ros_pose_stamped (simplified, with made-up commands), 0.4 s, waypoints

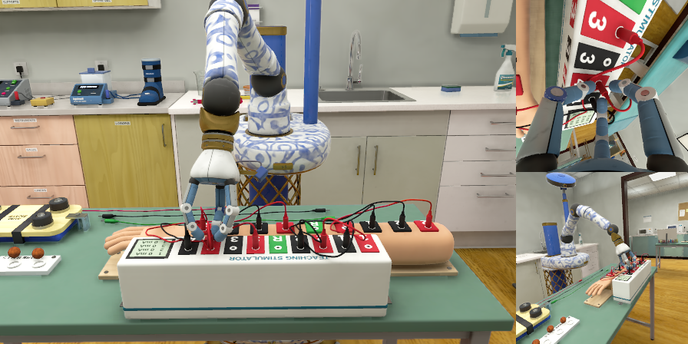R 715 -118 950, 46 -7 -89, 87 -16 46, 25, tips 0 -20 147, 18 10 147, -18 10 147. Base. Camera 1356 -24 1297, -94 -1 -34, -1 100 -2
pose: {position: {x: 0.7149, y: -0.1180, z: 0.9502}, orientation: {x: 0.746, y: 0.622, z: 0.157, w: 0.178}}
gripper: {position: 0.0245}
thumb: {thumb_x: 0.0000, thumb_y: -0.0197, thumb_z: 0.1466}
index: {index_x: 0.0178, index_y: 0.0104, index_z: 0.1472}
middle: {middle_x: -0.0177, middle_y: 0.0103, middle_z: 0.1470}
base: {forward: 0.0000, left: 0.0000, turn_left: 0.000}

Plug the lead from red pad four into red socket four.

pose: {position: {x: 0.7156, y: -0.1191, z: 0.9568}, orientation: {x: 0.746, y: 0.622, z: 0.157, w: 0.178}}
gripper: {position: 0.0247}
thumb: {thumb_x: 0.0000, thumb_y: -0.0195, thumb_z: 0.1466}
index: {index_x: 0.0178, index_y: 0.0104, index_z: 0.1462}
middle: {middle_x: -0.0187, middle_y: 0.0103, middle_z: 0.1470}
base: {forward: 0.0000, left: -0.0001, turn_left: 0.000}
